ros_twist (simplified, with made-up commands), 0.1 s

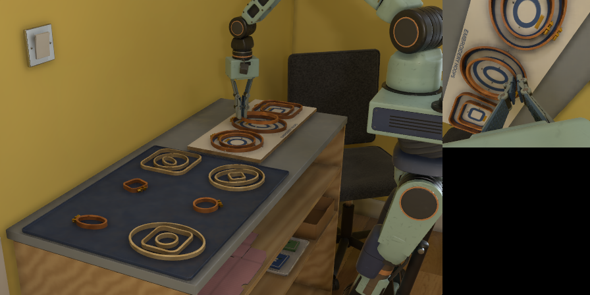R 581 -176 61, 0 0 -100, 72 69 0, 6. Base. Camera -182 1519 693, 41 -83 -38, -90 -44 0

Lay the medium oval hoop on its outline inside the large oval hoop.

twist: {linear: {x: 0.002, y: 0.000, z: -0.004}, angular: {x: 0.00, y: 0.00, z: 0.00}}
gripper: {position: 0.000}
cmd_vel: {linear: {x: 0.000, y: 0.000}, angular: {z: 0.00}}
